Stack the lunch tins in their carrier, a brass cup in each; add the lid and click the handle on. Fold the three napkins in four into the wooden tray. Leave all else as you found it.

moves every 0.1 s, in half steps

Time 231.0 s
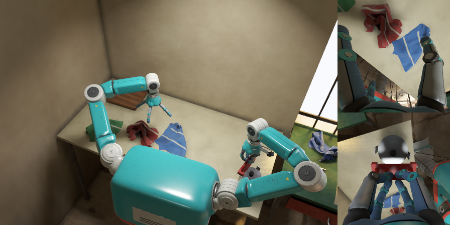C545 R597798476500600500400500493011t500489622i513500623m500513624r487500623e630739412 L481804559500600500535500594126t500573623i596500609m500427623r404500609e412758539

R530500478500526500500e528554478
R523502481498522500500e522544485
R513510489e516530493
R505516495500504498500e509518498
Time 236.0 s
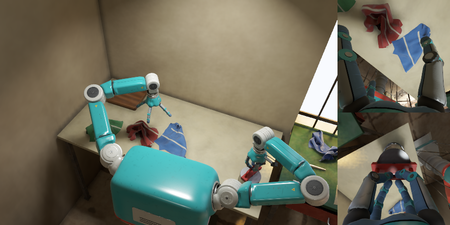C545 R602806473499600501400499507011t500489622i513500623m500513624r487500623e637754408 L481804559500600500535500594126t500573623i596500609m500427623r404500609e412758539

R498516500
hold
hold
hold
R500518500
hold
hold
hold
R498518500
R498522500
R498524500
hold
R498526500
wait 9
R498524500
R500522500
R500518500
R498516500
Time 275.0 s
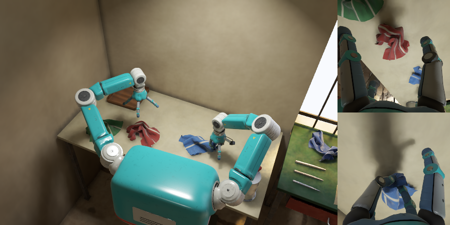C545 R569845529500600501400500492000t500499622i575500622m500511621r425500622e607751482 L462807573500600500510500599126t500573623i594500611m500427623r404500608e401761535

R531532491
R531530491
R533530491
R533528491
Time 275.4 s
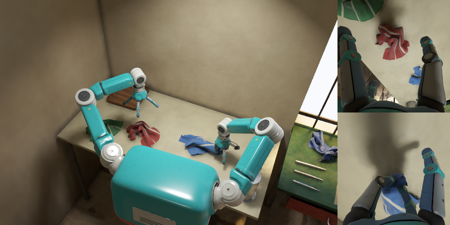C545 R576852528500600501400500492000t500499622i575500622m500511621r425500622e611754481 L462807573500600500510500599126t500573623i594500611m500427623r404500608e401761535

R533524491
R529518490
R520512492
R514508493
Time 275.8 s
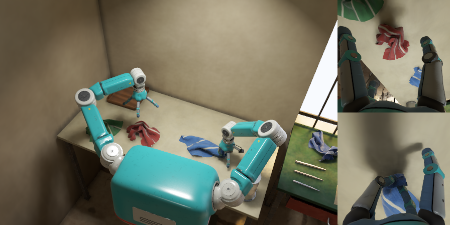C545 R581856526500600501400500492000t500499622i575500622m500511621r425500622e615757480 L462807573500600500510500599126t500573623i594500611m500427623r404500608e401761535

R507504496
R502500499
hold
hold
L512500493500496500500
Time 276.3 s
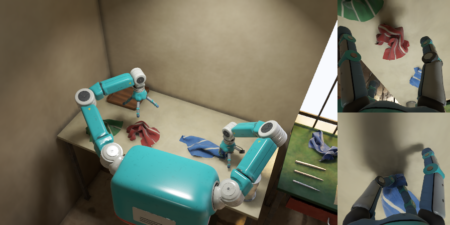C545 R582857526500600501400500492000t500499622i575500622m500511621r425500622e615757479 L462807573500600500510500599126t500573623i594500610m500427623r404500608e401761535

L527504488500492500500
L542508485500488500500i503500497
L552512481500484500500
L559514477500482500500
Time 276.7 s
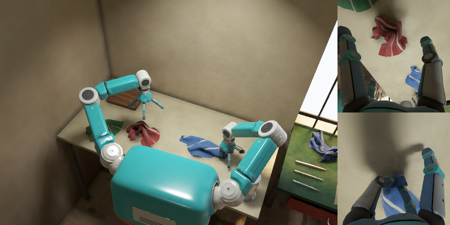C545 R582857526500600501400500492000t500499622i575500622m500511621r425500622e615757479 L470809570500600499502501600126t500573623i594500610m500427623r404500608e406762538

L565514476500480500500
L567514477500480500500
L568514475502482500500
L568514475502482499500
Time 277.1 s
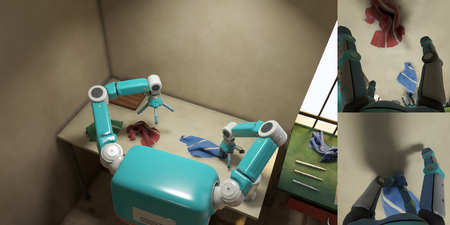C545 R582857526500600501400500492000t500499622i575500622m500511621r425500622e615757479 L485813565499600500487500599126t500573623i594500610m500427623r404500608e417762542

L568514475500480498500e555496513
L565516476500480500500
L565516476500480500500
L565514476500482500500
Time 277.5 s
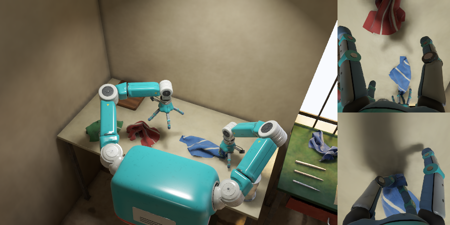C545 R582857526500600501400500492000t500499622i575500622m500511621r425500622e615757479 L500817559500600500472500596126t500573623i594500610m500427623r404500608e429762545

L565514476500482500500
L565514476500480498500
L565514476500480498500
L558512479500484500500
